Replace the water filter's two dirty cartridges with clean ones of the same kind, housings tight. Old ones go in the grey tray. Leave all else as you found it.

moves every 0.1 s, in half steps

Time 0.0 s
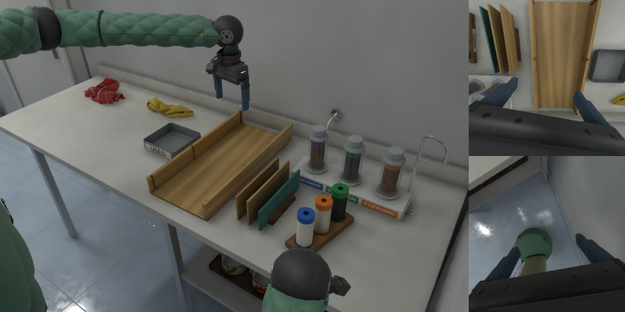C535 R515669340500600500568500427110e469658231 L485631514500600500432500573110e359564505

R499498497 L499496497
B502501499
B507503496
B514505492
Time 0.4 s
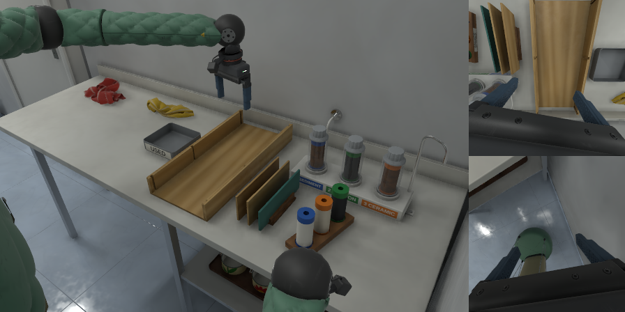C535 R516668340500600500567500426110e469658232 L488630514500600500433500574110e361564507

B521508488
B526510486
B531512483
B533512482
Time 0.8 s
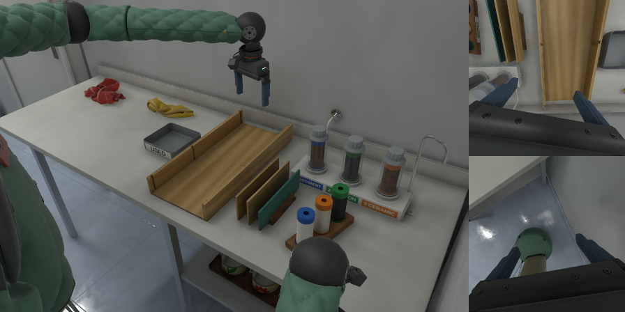C535 R523669346500600500564500423110e471658239 L503632521500600500436500577110e375565517

B534513481
B531512483
B528511484
B524509487
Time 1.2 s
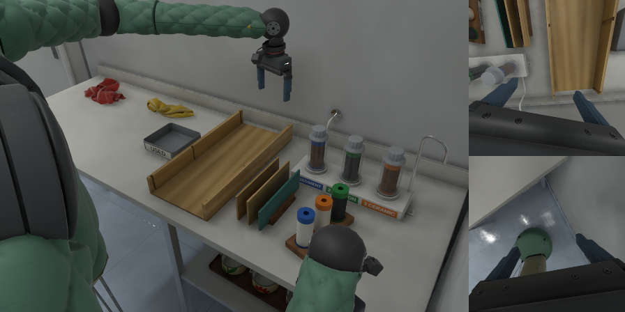C535 R531669352500600500560500420110e473658247 L520631528500600500440500580110e391564531

B519507490
B511504494
hold
hold
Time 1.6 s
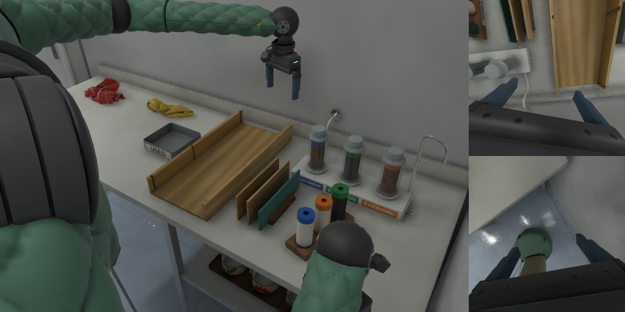C535 R533669353500600500559500419110e474658250 L525631529500600500441500581110e398564536

hold
hold
hold
R502500501 L504500500500500500460
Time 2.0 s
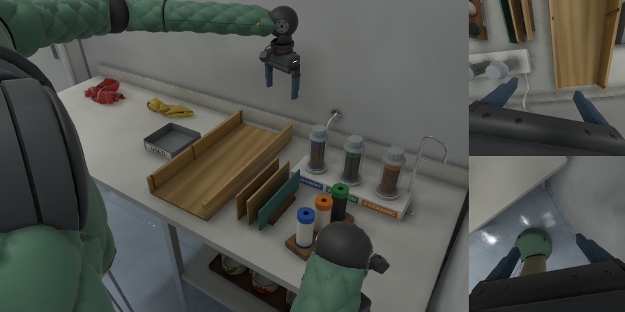C535 R533669353500600500559500419110e474658250 L525631529500600500441500581110e399564536

L512500490500502500460
L524498476500504500460
L545500458502504501477
L563502445
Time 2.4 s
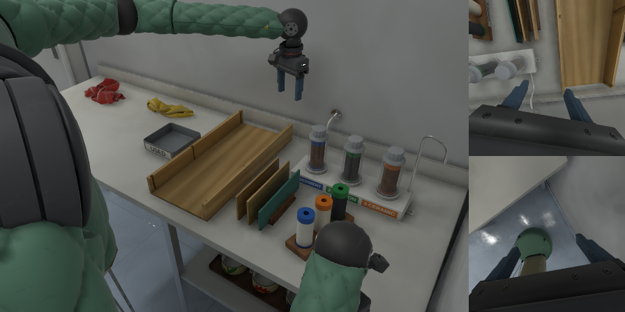C535 R533669353500600500559500419110e474658250 L532632523500600500443500582070e405565534

L574504437500502500500
L577506434500504500500
L577506434500504500500
L568506443501504498500
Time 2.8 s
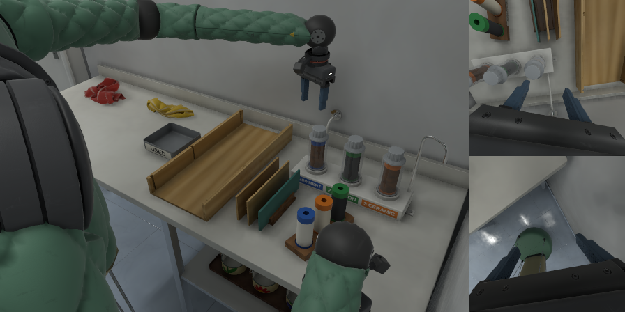C535 R533669353500600500559500419110e474658250 L549634509499600500445500584067e422568529

L550504456501504498500
L528500472
L512498486500502500500
hold
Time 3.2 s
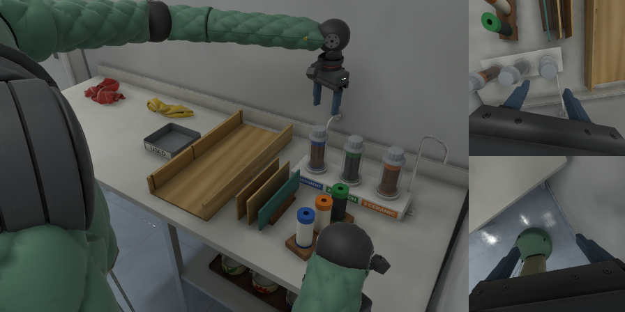C535 R533669353500600500559500419110e474658250 L555635504499600500447499585067e430569525

hold
L498496499
hold
hold
L496496498
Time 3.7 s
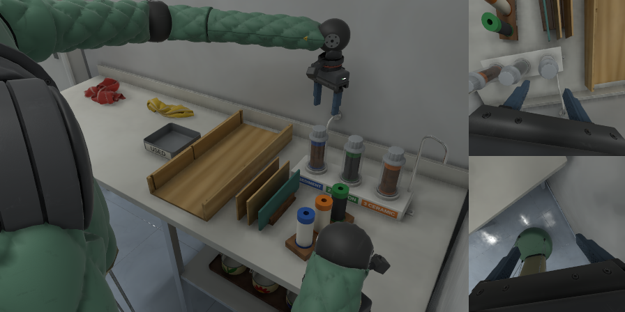C535 R533669353500600500559500419110e474658250 L555634504499600500447499585067e431569525

hold
hold
hold
L493510496499500497500
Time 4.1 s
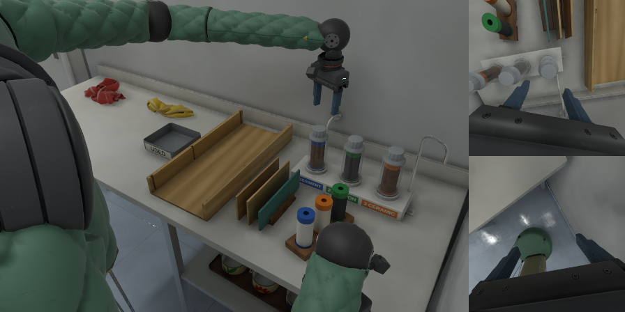C535 R533669353500600500559500419110e474658250 L555634504500600500447500585067e431568525

L488528494
L481550493
L480564492
L487560495
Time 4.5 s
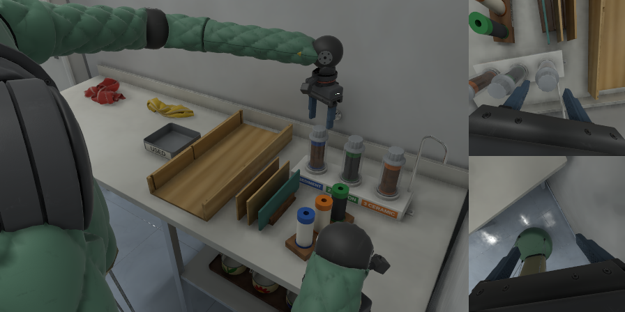C535 R533669353500600500559500419110e474658250 L552647502500600500447500585067e428573525

L495548497
L498534499
L496526498
L496512498
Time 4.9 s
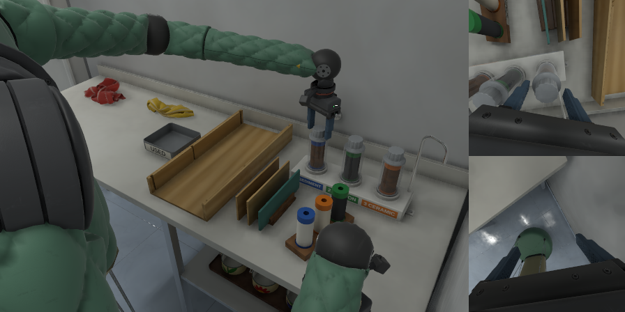C535 R533669353500600500559500419110e474658250 L552654502500600500447500585067e428577524

hold
L498496499
L498496499500500500460
L498496499500500500460
L498496499500500500460
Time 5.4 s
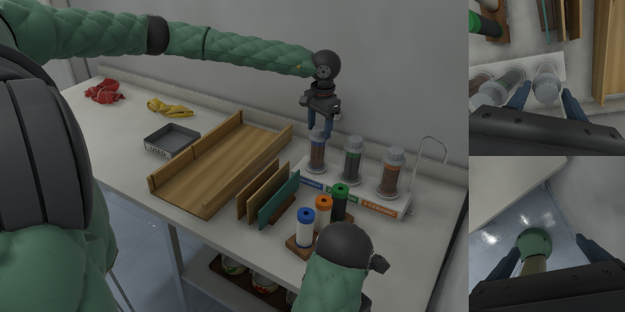C535 R533669353500600500559500419110e474658250 L552654502500600500447500585050e428578524

L498498499500500500460
L498498499500500500460
hold
hold
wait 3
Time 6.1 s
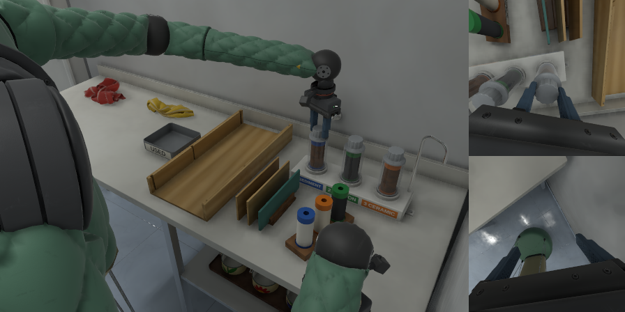C535 R533669353500600500559500419110e474658250 L552654502500600500447500585041e428578523

L498498499500456500500
L498496499500412500500
L498496499500396500500
L498496499500394500500
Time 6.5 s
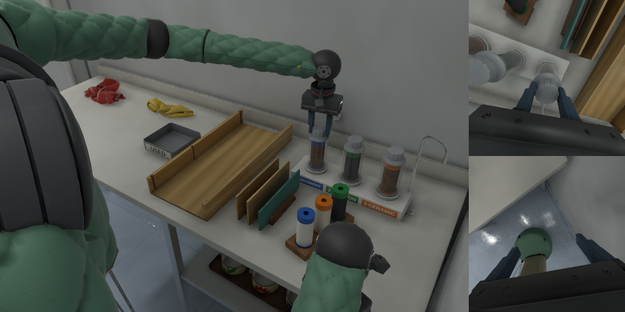C535 R533669353500600500559500419110e474658250 L552654502500600500408500539041e428580523

L498496499500394500500
L498496499500394500500
L498496499500396500500
L498496499500398500500
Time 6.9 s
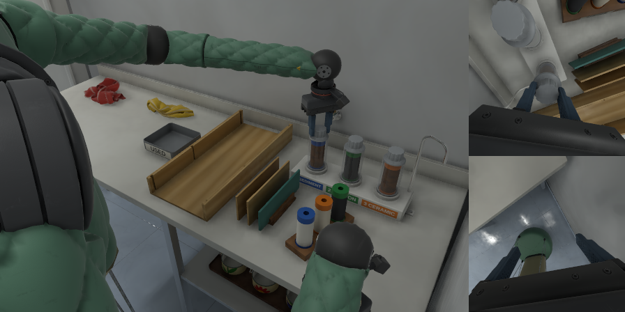C535 R533669353500600500559500419110e474658250 L552654502500600500408500462041e427584522

L498496499500396500500
L498496499498396499500
L498496499498396499500
L498496499500398500500
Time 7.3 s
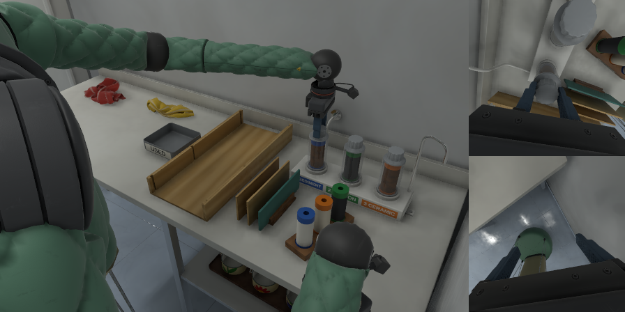C535 R533669353500600500559500419110e474658250 L552654502500600500461500408041e426589520

L498496499500396500500
L498496499498394499500
L498496499498396499500e508536480
L498496499500394500500
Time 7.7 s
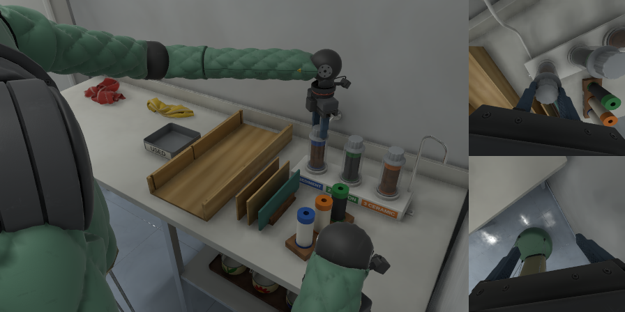C535 R533669353500600500559500419110e474658250 L552654502500600500539500408041e426595517

L498496499501394498500
L500496500501398498500
L500496500501396498500
L498496499499398497500
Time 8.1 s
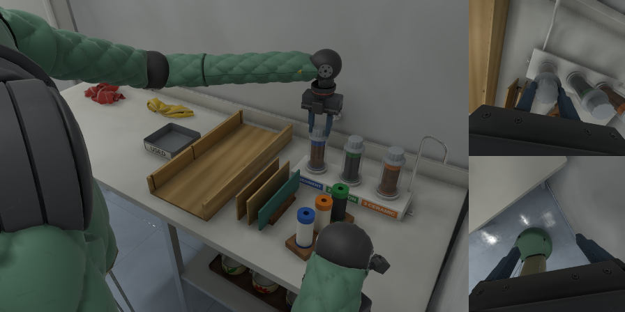C535 R533669353500600500559500419110e474658250 L552654502500600500593500462041e426601514

L498496499499396497500
L498496499499396497500
L498496499499394497500
L498496499499396497500
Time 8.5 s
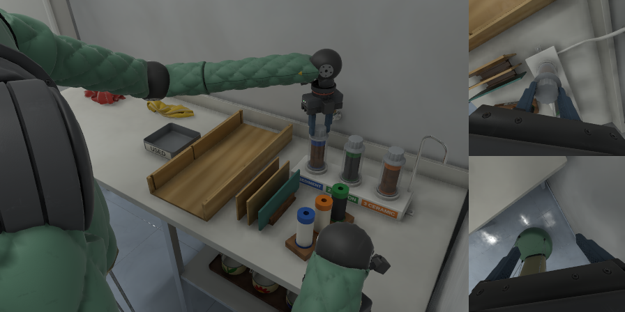C535 R533669353500600500559500419110e474658250 L552654502500600500592500539041e426608510

L498496499499396497500e511540465
L498496499501402498513
L498498499501440498500
L498498499499480497500
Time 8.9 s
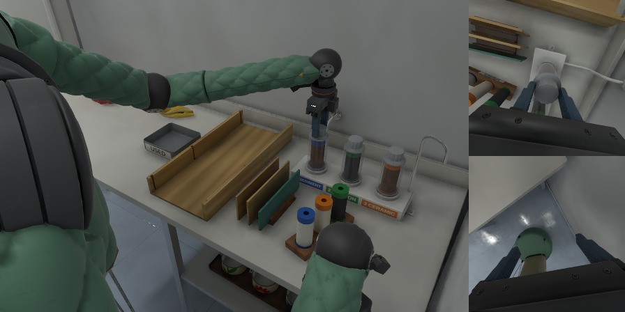C535 R533669353500600500559500419110e474658250 L552654502500600500557500582054e426615505

hold
L497498501500508500500
L497498501500546500500
L498498499500588500500
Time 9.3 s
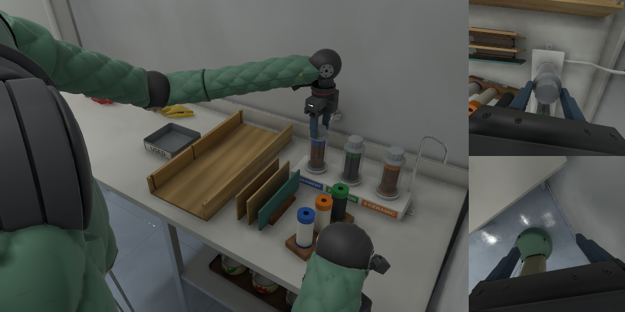C535 R533669353500600500559500419110e474658250 L552654502500600500575500566054e426613506

L497496501501606498500
L497498501501608498500
L498496499500610500500
L496496498500610500500
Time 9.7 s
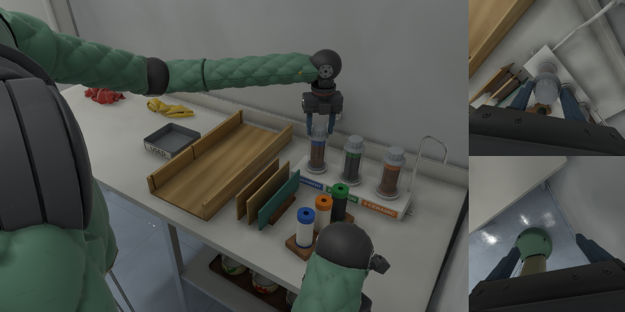C535 R533669353500600500559500419110e474658250 L552654502500600500600500490054e425605512

L498496499500612500500
L498498499500610500500
L497496501500610500500
L497496501500610500500
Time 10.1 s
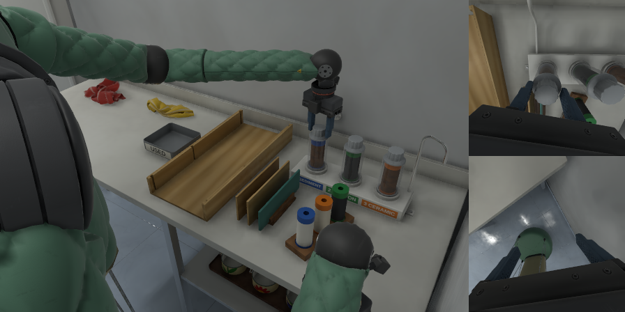C535 R533669353500600500559500419110e474658250 L552654502500600500559500419054e426597516

L496496498500608500500
L496496498498608499500e511482506
L498496499500610500500
L498496499500600500500
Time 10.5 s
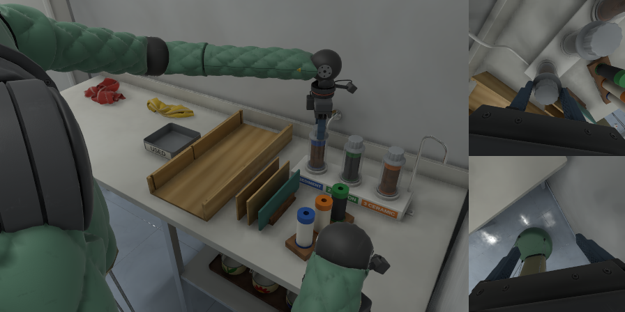C535 R533669353500600500559500419110e474658250 L552654502500600500482500402054e426592519

L497496501500564500500
hold
hold
L496498498500500500460
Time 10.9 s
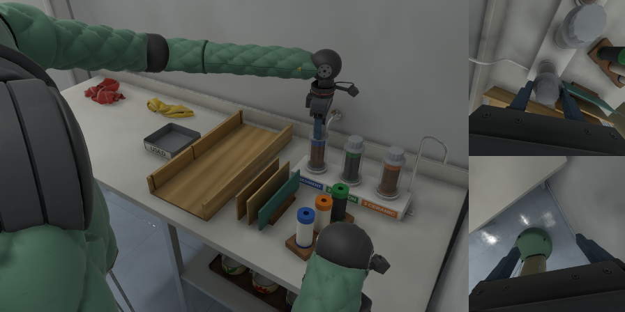C535 R533669353500600500559500419110e474658250 L552654502500600500464500407054e426590520

L498498499500500500460
L498496499500500500460
L498496499500500500490
L498496499500492500490
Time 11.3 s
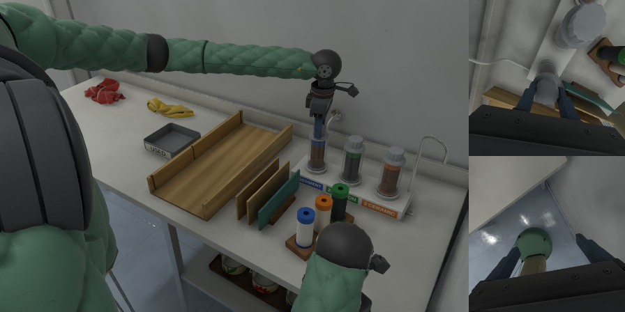C535 R533669353500600500559500419110e474658250 L552654502500600500464500407041e426590519

L498496499498452499490
L498496499498412499500
L498496499501394498500
L498496499501392498500
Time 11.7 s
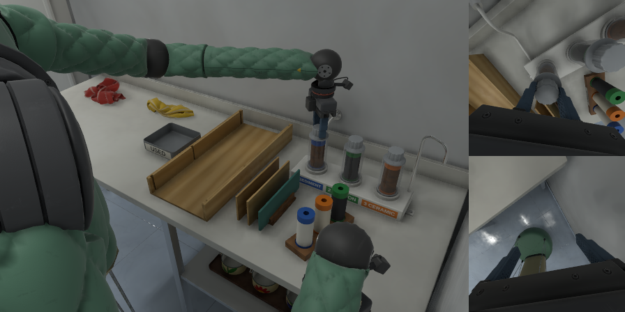C535 R533669353500600500559500419110e474658250 L552654502500600500529500404041e426593518

L498496499501392498500
L498496499501392498500
L498496499501390498500
L498496499501392498500e509538473
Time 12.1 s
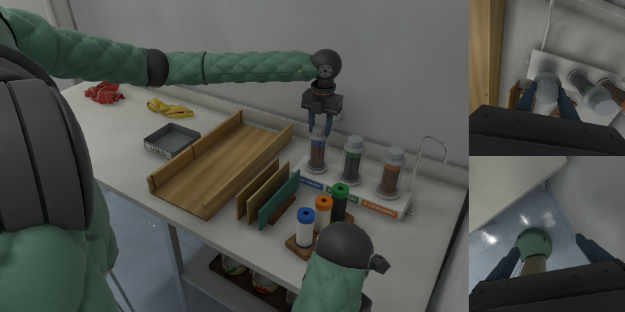C535 R533669353500600500559500419110e474658250 L552654502500600500589500455041e425600515

L498496499501392498500
L498496499498390499500
L498496499498390499500
L498496499499392497500
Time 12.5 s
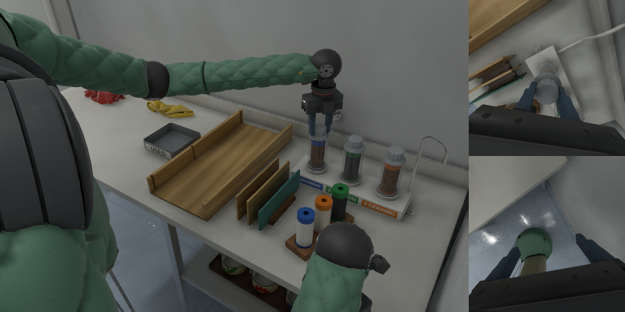C535 R533669353500600500559500419110e474658250 L552654502500600500593500536041e425607510

L498496499501388498500
L498496499501396498513
L498496499499436497500
L498496499499478497500
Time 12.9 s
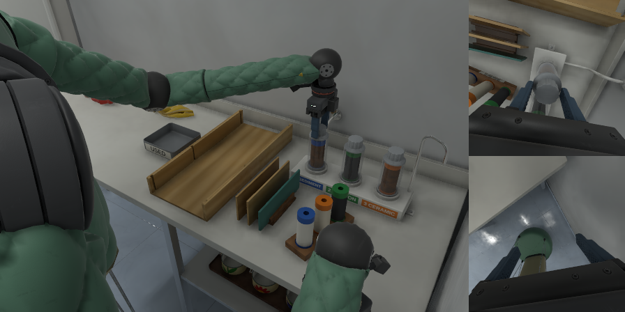C535 R533669353500600500559500419110e474658250 L552653502500600500557500582054e426614505

hold
hold
hold
L497498501500544500500
L497498501500588500500
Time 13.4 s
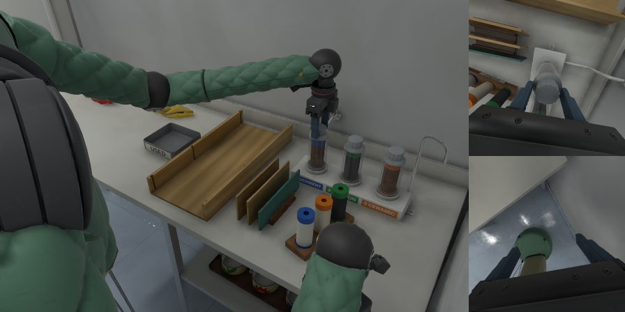C535 R533669353500600500559500419110e474658250 L552654502500600500566500575054e426613506

L497496501500604500500
L496496498500604500500
L498496499500604500500
L497496501500602500500
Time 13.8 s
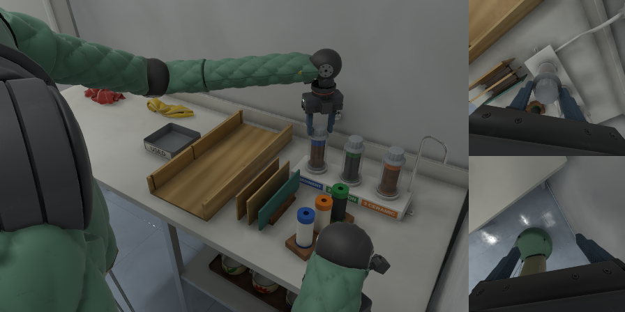C535 R533669353500600500559500419110e474658250 L552654502500600500600500505054e426605512

L498496499500602500500
L498496499501604498500e509478509
L496498498500606500500
L496496500500604500500
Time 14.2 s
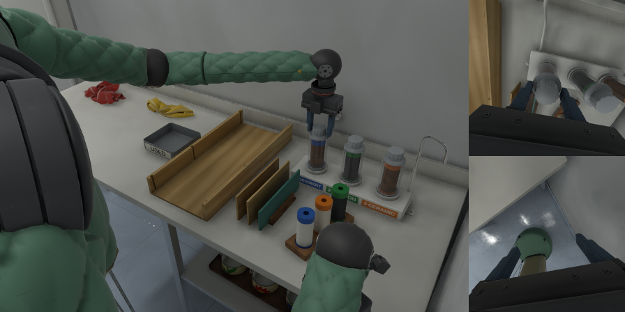C535 R533669353500600500559500419110e474658250 L552654502500600500574500433054e426599515

L497496501498602499500
L498498499500604500500
L498496499500604500500
L498496499500602500500
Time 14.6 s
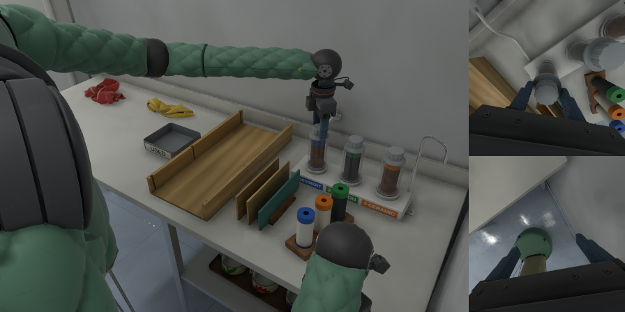C535 R533669353500600500559500419110e474658250 L552654502500600500505500400054e426592518

L498496499500602500500
L496496498500602500500
L496496500500604500500
L497496501500602500500
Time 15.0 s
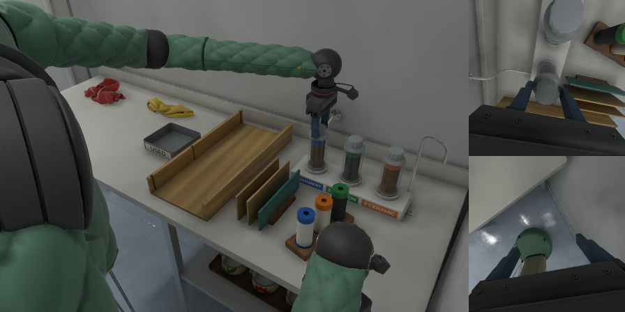C535 R533669353500600500559500419110e474658250 L552654502500600500433500425054e427587521

L498496499500604500500
L498498499500604500500
L498496499500602500500
L496496498500600500500
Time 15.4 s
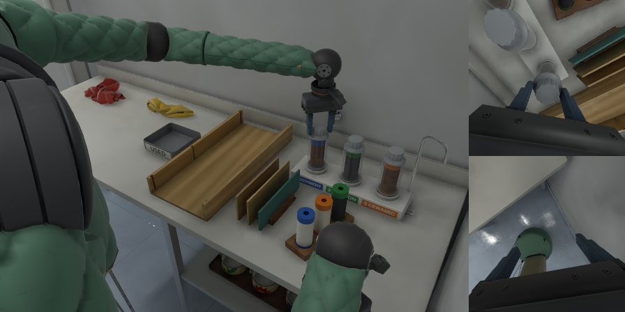C535 R533669353500600500559500419110e474658250 L552654502500600500400500494054e427582522

L496496498500604500500
L498496499500606500500
L498498499500604500500
L498496499500602500500
